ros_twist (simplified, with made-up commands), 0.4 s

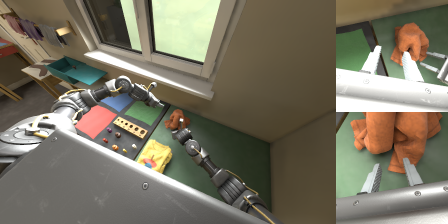R 498 102 43, 51 27 -82, 57 -82 8, 44. L 569 269 207, 49 -37 -79, -57 -82 4, 44. Base. Head 22 53. Camera 119 29 787, 56 23 -80, 38 -93 0

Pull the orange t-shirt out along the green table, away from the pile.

right_twist: {linear: {x: 0.001, y: 0.002, z: -0.045}, angular: {x: 0.00, y: 0.00, z: 0.00}}
right_gripper: {position: 0.044}
left_twist: {linear: {x: 0.000, y: 0.000, z: 0.000}, angular: {x: 0.00, y: 0.00, z: 0.00}}
left_gripper: {position: 0.044}
cmd_vel: {linear: {x: 0.000, y: 0.000}, angular: {z: 0.000}}
head: {pan: 0.00, tilt: 0.00}
